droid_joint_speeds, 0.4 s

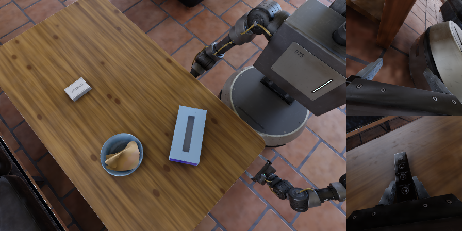R joints 10 25 -19 68 12 -30 -142, 602 -464 144, 74 -30 -60, -37 -93 1, 45. L joints 24 42 -55 85 -60 12 -149, 353 180 177, -16 -78 -60, -93 -8 35, 110. Torso joints 235. Camera 774 -69 1308, -24 -23 -94, -72 69 2

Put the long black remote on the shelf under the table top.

[0.02, -0.02, -0.02, -0.10, 0.01, 0.08, 0.01, 0.68, 0.00, 0.00, 0.00, 0.00, 0.00, 0.00, 0.00, 0.00, 0.000]
